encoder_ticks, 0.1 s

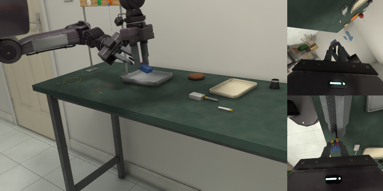R joints 111 53 -122 117 -76 2 70, 411 -266 147, -2 -10 -99, 99 -17 0, 29. L joints 29 -3 -32 72 -72 -8 150, 429 -214 153, -16 -94 -31, 69 -33 64, 17. Torso joints 766. Camera -334 -766 370, 78 52 -35, 54 -84 -7
3306,2653,654,3374,1181,2068,2846,29,2375,2017,1684,2866,1230,1953,3749,17,766

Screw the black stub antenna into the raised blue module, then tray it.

3306,2653,654,3374,1181,2068,2846,1,2377,2017,1684,2864,1229,1953,3750,0,766
